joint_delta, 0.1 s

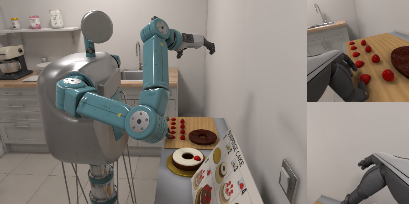R joints 80 31 -30 121 63 -87 86, 446 -57 560, 15 77 -62, 98 -4 20, 96, tips 15 -12 123, 21 106 124, 4 106 125. L joints -10 15 -29 117 -41 -98 131, 340 273 25, 53 5 -85, 9 -100 -1, 20, tips 17 -23 107, 17 -71 107, 6 -44 74. Torso joints 442. Base. Camera 381 -948 716, -10 93 -37, 100 9 -4

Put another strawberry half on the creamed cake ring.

L516488505448503527520501t500500500i500500500m500500500
